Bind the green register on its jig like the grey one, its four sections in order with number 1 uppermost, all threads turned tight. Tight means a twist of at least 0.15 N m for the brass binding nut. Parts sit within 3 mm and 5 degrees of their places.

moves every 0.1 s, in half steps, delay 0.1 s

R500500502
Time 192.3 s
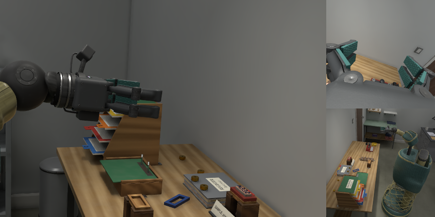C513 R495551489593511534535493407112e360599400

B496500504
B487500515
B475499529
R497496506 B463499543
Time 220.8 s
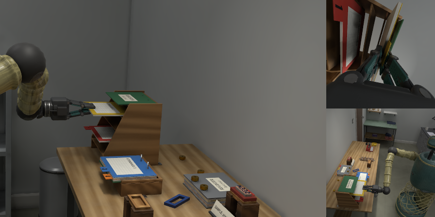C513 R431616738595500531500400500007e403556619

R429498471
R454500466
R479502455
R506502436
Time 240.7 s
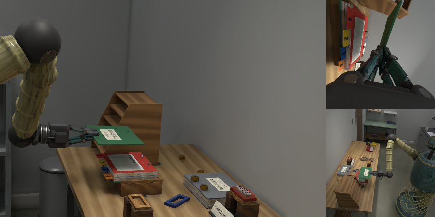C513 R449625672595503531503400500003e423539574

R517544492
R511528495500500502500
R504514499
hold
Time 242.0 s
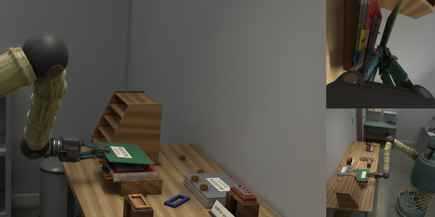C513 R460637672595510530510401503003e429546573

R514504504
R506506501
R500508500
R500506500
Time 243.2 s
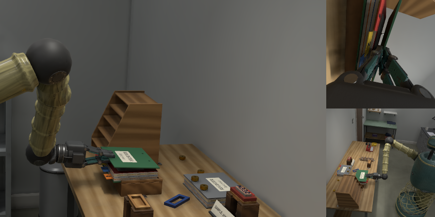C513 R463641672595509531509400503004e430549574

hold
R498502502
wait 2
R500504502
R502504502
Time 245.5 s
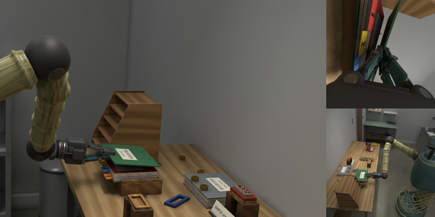C513 R463639673595511530511401503003e429547573

R500502502
R500504500
R500504500
R500506500
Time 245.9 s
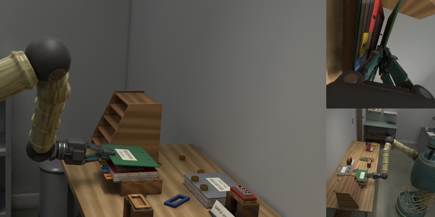C513 R463639673595511530510401503003e429548574

R500510500
R500510500
R500508500500500500500
hold
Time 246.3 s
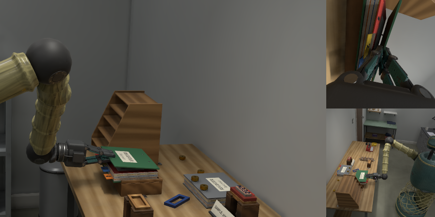C513 R463641673595511530510401503003e430549574

hold
hold
R498496500500500502510
R496494499500500502506
R477496493
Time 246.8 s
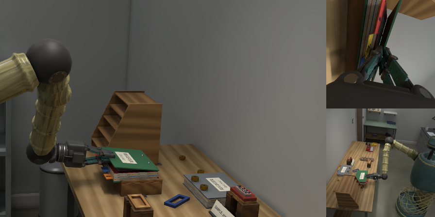C513 R462641673595512530512401503016e430549574

R457498487
R442494481
R438490478
R454488480498498500500
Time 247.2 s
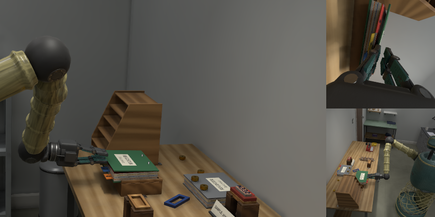C513 R455640671594512531512401503012e429547574

R476486485494496503500
R502484484489494511500
R521482480484490516536
R531480476479486520500
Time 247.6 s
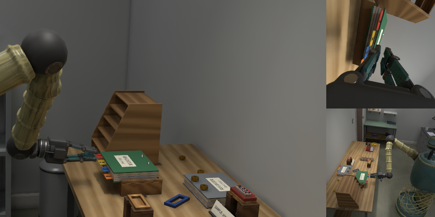C513 R449638667593517533515401508012e427542570

R536478472475482521500
R538478471475482523500
R536478472475482523500
R536478472475482525500
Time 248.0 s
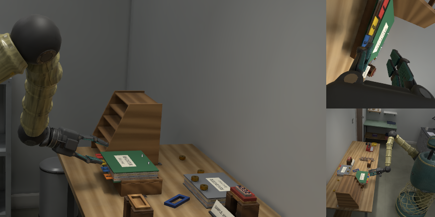C513 R456633661585536539527408527048e426532551

R536476472475484525500
R536476470475484523500
R536478472473482523500e465456455
R536478472473482525500
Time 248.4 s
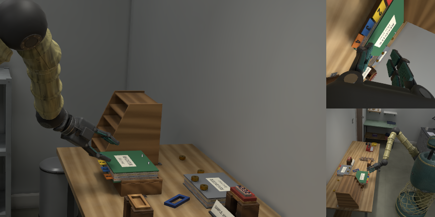C513 R464629655571557540538420547048e421523536

R536476472475484523500
R534476474475484521500
R533478476475484521500
R529480477479486520500
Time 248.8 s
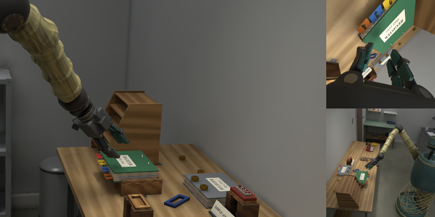C513 R471624649555575536543438565048e413514532

R523486481484488516500
R516492488489492511500
R509494493491494507500
hold
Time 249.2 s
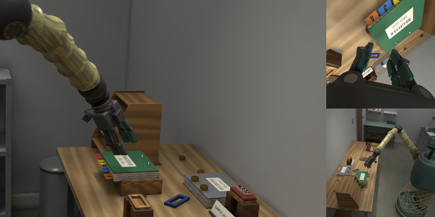C513 R477620644542586530543452576048e417519525

hold
R498500500500500500500
hold
hold
B506500501
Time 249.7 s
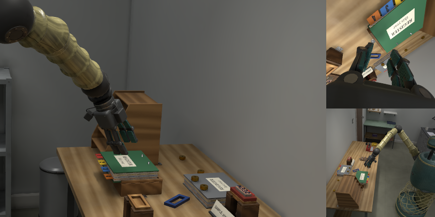C513 R477620644540587530543453577048e417519524

B516500503
B528500505
B538500507
B547500508
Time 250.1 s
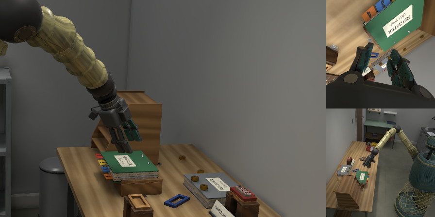C513 R482620648540586530542453578048e423519529

B555500510
B561501511
B564501512
B565501510
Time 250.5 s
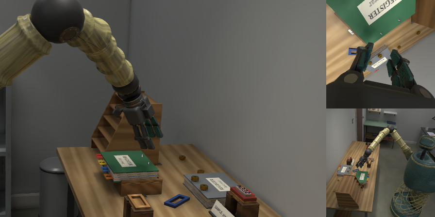C513 R500620665539586531540453579048e445519543

B565501510
B560500510
B555500509
B546500509
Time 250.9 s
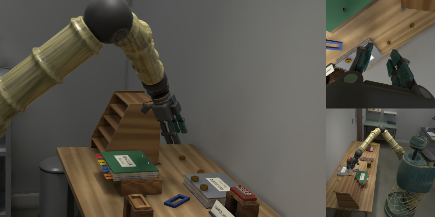C513 R521620685538587532538454580048e470519561

B537500507
B527500505
B516500503
hold
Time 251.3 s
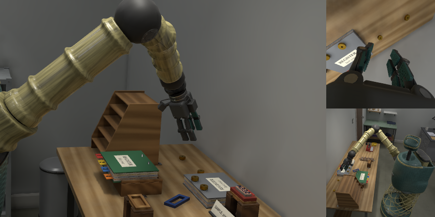C513 R534620697538587533536454581048e485519573

hold
hold
hold
hold
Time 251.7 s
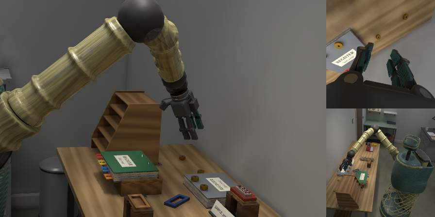C513 R534620698538586533536453581048e486519574

hold
hold
hold
R505508507496496503500
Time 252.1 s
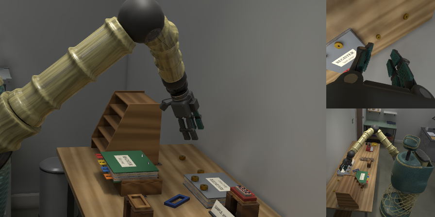C513 R535620698538587533536453581048e486519574

R510518513489494509500
R518532520482490514500
R521540525477486519500
R521544529477484521500
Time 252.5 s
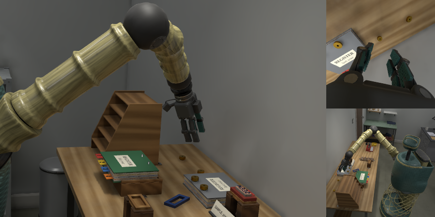C513 R537624700531591528535462586048e490525577

R521544529477484521500
R523544529475484521500
R523546529475486519500
R521560527478488517500
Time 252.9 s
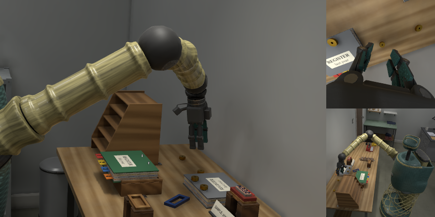C513 R542634707510599511527486595048e500543594

R515572522482488516500
R511574511489492509500e512550548
R505564505496496503500e506532529
R500542502
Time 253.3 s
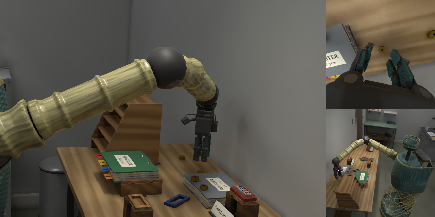C513 R546648711500600501521499598048e503553604

R500528502
R500514500
hold
hold
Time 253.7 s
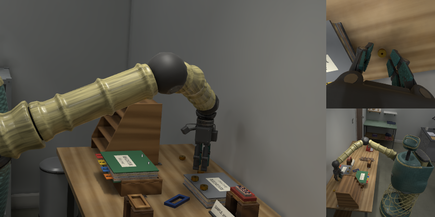C513 R546655711500600500521500598048e504556606

hold
R501514504
R503530506
R503532506
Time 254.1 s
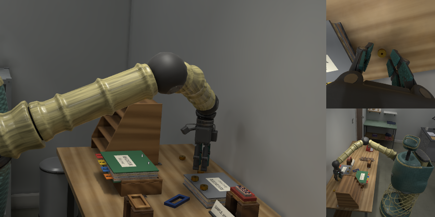C513 R546657711500600500521500598048e505558607

R502522502
R500510500
hold
hold
